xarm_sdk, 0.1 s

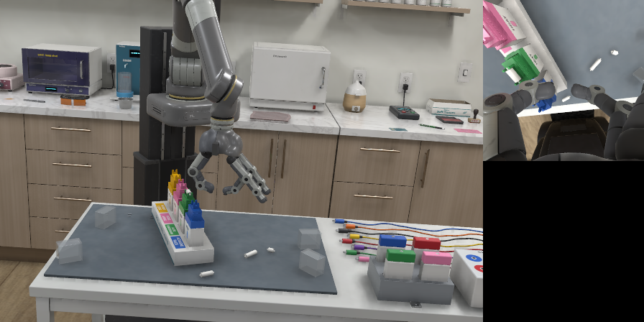R 596 -169 173, 0 0 -100, 69 72 0, 23, tips 0 -24 158, 30 124 158, 0 22 160, -30 124 158. Base. Camera 1775 -869 697, -80 52 -30, 53 85 6
arm.set_servo_cartesian([595.9, -169.2, 173.4, 180.0, -0.2, 136.2])
arm.set_gripper_position(126)
arm.move_thumb(0.0, -24.3, 157.8)
arm.move_index(30.3, 123.9, 157.6)
arm.move_middle(0.0, 21.6, 159.8)
arm.move_ring(-30.3, 123.6, 157.8)
base.move(0.0, 0.0, 0.0)

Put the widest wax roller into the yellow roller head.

arm.set_servo_cartesian([622.7, -146.7, 137.9, 179.8, 0.3, 123.2])
arm.set_gripper_position(125)
arm.move_thumb(0.0, -24.2, 157.9)
arm.move_index(30.3, 124.7, 156.7)
arm.move_middle(0.0, 21.7, 159.7)
arm.move_ring(-30.3, 124.2, 157.1)
base.move(0.1, 0.0, 0.0)
